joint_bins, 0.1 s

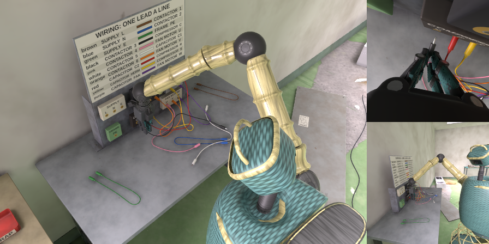R joints 136 11 36 98 -42 -53 44, 753 -10 76, 5 1 -100, 9 -100 0, 11. Torso joints 458. Base. Camera -189 483 1193, 55 -42 -72, -61 -79 0

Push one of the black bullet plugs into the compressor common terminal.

127 128 128 126 128 127 127 0 128 128 128 128
